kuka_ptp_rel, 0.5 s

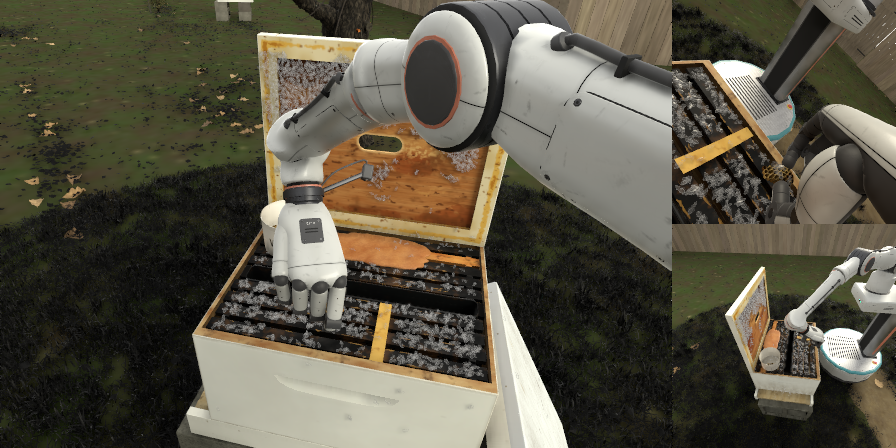R joints -39 76 47 -133 -113 51, 502 387 684, 0 0 -100, -92 -39 -1, 9, tips 24 45 154, 25 87 156, 9 63 90, -15 60 80, -31 60 73. Torso joints 503. Camera -20 262 1220, 82 17 -55, 22 -98 2

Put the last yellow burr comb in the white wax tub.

PTP_REL {A1 1.02, A2 -1.61, A3 0.46, A4 0.79, A5 2.63, A6 1.17}
GRIP(0.0)
SET_middle({middle_x 0.0, middle_y 0.6, middle_z -1.0})
SET_ring({ring_x 0.1, ring_y 1.4, ring_z -0.6})
